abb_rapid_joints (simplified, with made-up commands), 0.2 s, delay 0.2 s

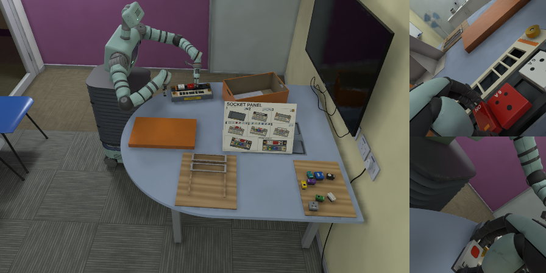R joints 36 69 -12 125 138 -100 -16, 379 -221 132, 0 0 -100, -17 99 0, 38, tips 14 13 104, 21 63 105, 6 63 105. L joints 77 35 -58 82 104 -69 0, 561 -13 66, -5 -3 -100, -28 96 -1, 37, tips 13 -14 104, 20 -64 105, 5 -64 105. Torso joints 161. Base. Camera 831 -1999 1419, -7 73 -68, 99 11 2
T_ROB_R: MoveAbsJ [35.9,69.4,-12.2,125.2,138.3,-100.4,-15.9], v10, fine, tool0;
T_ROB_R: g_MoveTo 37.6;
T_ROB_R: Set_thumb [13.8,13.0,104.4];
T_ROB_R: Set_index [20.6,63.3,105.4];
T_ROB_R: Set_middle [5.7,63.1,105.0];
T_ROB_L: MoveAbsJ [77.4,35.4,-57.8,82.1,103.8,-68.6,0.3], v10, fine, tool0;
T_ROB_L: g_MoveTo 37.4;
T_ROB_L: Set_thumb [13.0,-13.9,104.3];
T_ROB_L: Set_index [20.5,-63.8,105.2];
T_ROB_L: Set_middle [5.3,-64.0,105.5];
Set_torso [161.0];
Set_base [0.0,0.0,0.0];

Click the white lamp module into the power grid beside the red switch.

T_ROB_R: MoveAbsJ [36.2,69.3,-12.5,124.8,138.4,-100.6,-15.9], v10, fine, tool0;
T_ROB_R: g_MoveTo 22.7;
T_ROB_R: Set_thumb [17.3,50.3,91.3];
T_ROB_R: Set_index [18.2,45.0,100.6];
T_ROB_R: Set_middle [4.7,43.6,97.3];
T_ROB_L: MoveAbsJ [75.4,34.9,-58.5,82.7,99.4,-66.1,-1.2], v50, fine, tool0;
T_ROB_L: g_MoveTo 22.4;
T_ROB_L: Set_thumb [18.8,-57.8,84.3];
T_ROB_L: Set_index [17.5,-40.8,98.2];
T_ROB_L: Set_middle [3.9,-41.1,97.5];
Set_base [0.0,0.1,0.0];
